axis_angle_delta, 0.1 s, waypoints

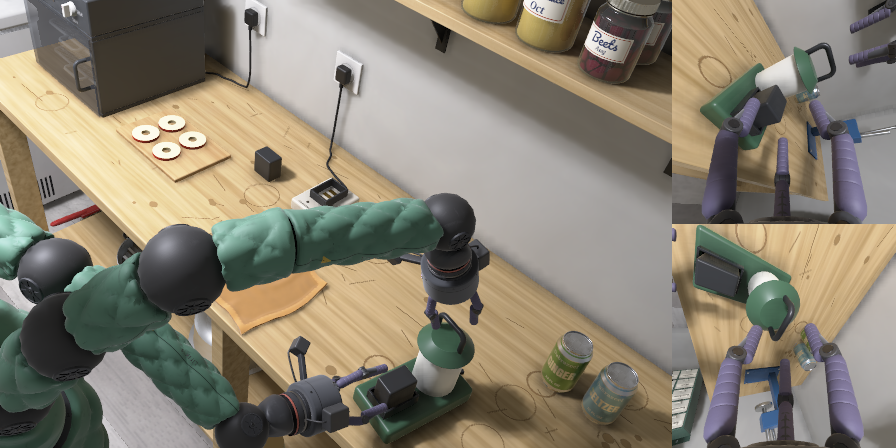R 606 -516 238, 33 -8 -94, 65 74 17, 56. L 473 -486 124, 95 -22 -21, 21 -5 98, 65. Camera -87 -807 1042, 58 47 -67, 70 -70 12

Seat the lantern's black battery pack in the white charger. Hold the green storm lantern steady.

right position: 0.0 0.0 -0.2
left position: 0.2 0.0 0.0; rotation: -0.55 0.26 0.79 0.6
